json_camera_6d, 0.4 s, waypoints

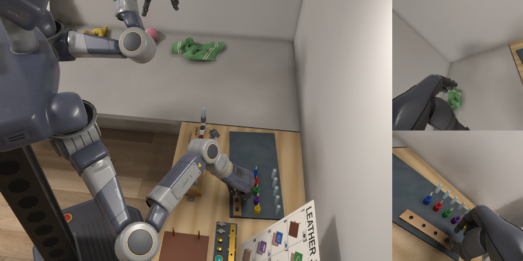R 133 192 1175, -1 69 72, 100 5 -3, 7, tips 15 31 124, 15 63 126, 6 43 74, -10 40 66, -21 40 59. L -125 -423 1325, 0 69 72, -91 29 -28, 96, tips 15 12 123, 21 -106 124, 4 -106 125, -13 -107 122, -28 -104 102. Base. Camera 1041, 0 -69 -72
{"right": {"position": [0.133, 0.192, 1.175], "rotation": [0.057, -0.719, 0.692, 0.998, 0.046, -0.035], "gripper": 0.007, "thumb": [0.015, 0.031, 0.124], "index": [0.015, 0.063, 0.126], "middle": [0.006, 0.043, 0.074], "ring": [-0.010, 0.040, 0.066], "little": [-0.021, 0.040, 0.059]}, "left": {"position": [-0.125, -0.423, 1.325], "rotation": [0.404, 0.659, -0.634, -0.915, 0.289, -0.281], "gripper": 0.096, "thumb": [0.015, 0.012, 0.123], "index": [0.021, -0.106, 0.124], "middle": [0.004, -0.106, 0.125], "ring": [-0.013, -0.107, 0.122], "little": [-0.028, -0.104, 0.102]}, "base": [0.000, 0.000, 0.000]}

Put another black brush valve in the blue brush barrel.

{"right": {"position": [0.132, 0.217, 1.200], "rotation": [0.055, -0.718, 0.694, 0.998, 0.044, -0.033], "gripper": 0.007, "thumb": [0.015, 0.031, 0.125], "index": [0.015, 0.063, 0.126], "middle": [0.006, 0.043, 0.074], "ring": [-0.010, 0.040, 0.067], "little": [-0.021, 0.040, 0.059]}, "left": {"position": [-0.126, -0.423, 1.324], "rotation": [0.404, 0.659, -0.635, -0.915, 0.289, -0.282], "gripper": 0.096, "thumb": [0.015, 0.012, 0.123], "index": [0.021, -0.106, 0.124], "middle": [0.004, -0.106, 0.125], "ring": [-0.013, -0.107, 0.122], "little": [-0.028, -0.104, 0.102]}, "base": [0.000, 0.000, 0.000]}
